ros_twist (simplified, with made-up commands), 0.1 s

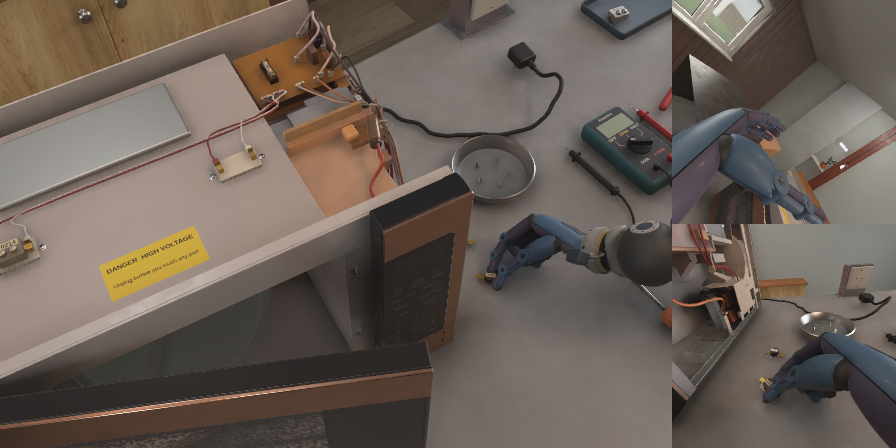R 626 -606 14, 56 44 -70, 62 -78 0, 4, tips 16 25 145, 15 51 142, 6 36 70, -9 34 61. L 655 47 638, 65 -75 9, -76 -65 5, 116, tips 15 27 139, 23 -111 142, 6 -111 142, -11 -111 137. Camera 519 33 1037, 30 -50 -82, -90 -44 -6

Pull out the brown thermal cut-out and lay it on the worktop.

right_twist: {linear: {x: 0.000, y: 0.000, z: 0.000}, angular: {x: 0.00, y: 0.00, z: 0.00}}
right_gripper: {position: 0.000}
right_thumb: {thumb_x: 0.005, thumb_y: -0.023, thumb_z: 0.000}
right_index: {index_x: -0.005, index_y: 0.027, index_z: 0.014}
right_middle: {middle_x: 0.000, middle_y: 0.000, middle_z: 0.000}
right_ring: {ring_x: 0.000, ring_y: 0.000, ring_z: 0.000}
left_twist: {linear: {x: 0.000, y: 0.000, z: 0.000}, angular: {x: 0.00, y: 0.00, z: 0.00}}
left_gripper: {position: 0.116}
left_thumb: {thumb_x: 0.000, thumb_y: 0.000, thumb_z: 0.000}
left_index: {index_x: 0.000, index_y: 0.000, index_z: 0.000}
left_middle: {middle_x: 0.000, middle_y: 0.000, middle_z: 0.000}
left_ring: {ring_x: 0.000, ring_y: 0.000, ring_z: 0.000}
